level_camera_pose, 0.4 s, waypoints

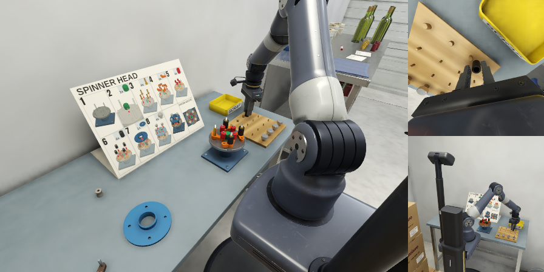R 221 474 843, -1 100 0, -26 0 97, 26. Base. Camera 1314, 2 60 80, 100 -3 0
R555618461499600500474500597026 B500500500

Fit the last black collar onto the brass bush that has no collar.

R555619461499600500474500597000
